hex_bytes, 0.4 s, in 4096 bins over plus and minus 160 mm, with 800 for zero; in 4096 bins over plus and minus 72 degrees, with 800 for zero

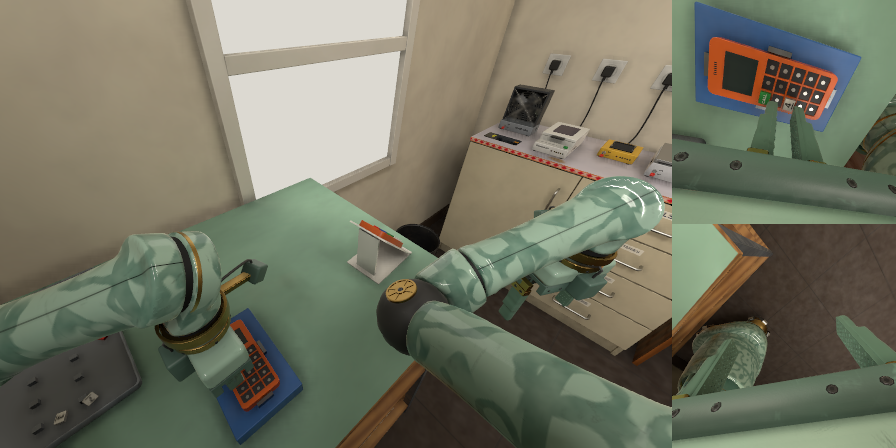R 354 414 280, 0 100 0, 97 0 23, 110. L -149 399 161, 1 100 1, 69 0 -72, 16. Base. Camera 461, 0 63 77, 100 0 0

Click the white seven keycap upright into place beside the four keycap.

8008008008008008000005D35CC7EC81C84E419B97800800800
